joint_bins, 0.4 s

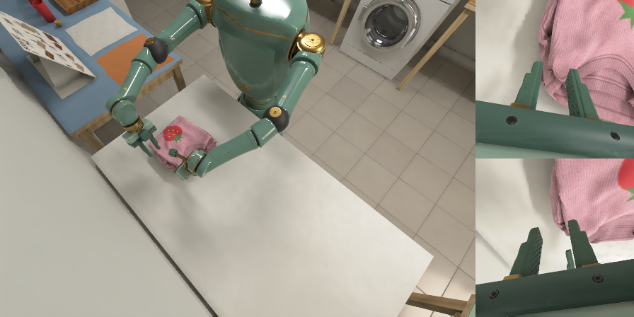R joints 97 9 -79 36 -111 92 88, 697 -80 125, 10 38 -92, -99 3 -10, 33. L joints 96 14 -95 44 -74 72 -92, 676 41 89, 7 -62 -78, -100 -2 -7, 30. Torso joints 250. Base. Camera 829 454 948, -33 -26 -91, -58 81 -2

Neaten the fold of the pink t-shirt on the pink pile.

128 128 128 128 128 128 128 76 124 122 128 121 128 126 126 69 128 128 128 128
